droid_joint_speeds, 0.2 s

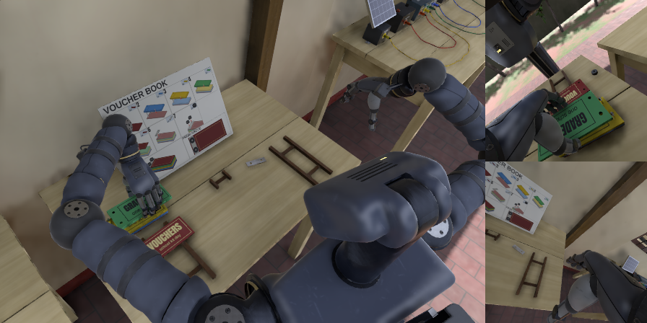R joints 110 85 -70 127 -89 94 -139, 400 -350 312, 0 0 -100, 100 0 0, 96, tips 15 -12 123, 21 106 124, 4 106 125, -13 107 122, -28 104 102. L joints 92 32 -104 64 121 -110 -132, 518 250 78, -5 8 -100, 97 22 -3, 67, tips 16 -6 124, 21 -88 126, 4 -88 125, -13 -88 121, -27 -84 109. Torso joints 620. Base. Camera -34 313 928, 52 -37 -77, -47 -88 10

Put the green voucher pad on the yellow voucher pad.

[0.00, 0.00, 0.00, 0.00, 0.00, 0.00, 0.00, 0.00, 0.000, 0.000, 0.000, 0.000, 0.000, 0.000, 0.000, 0.000, 0.000, 0.000, 0.000, 0.000, 0.000, 0.000, 0.000, 0.00, 0.09, 0.00, 0.06, -0.09, 0.00, -0.08, 0.46, 0.000, 0.000, 0.000, 0.000, 0.000, 0.000, 0.000, 0.000, 0.000, 0.000, 0.000, 0.000, 0.000, 0.000, 0.000, 0.000, 0.000, 0.000, 0.00]
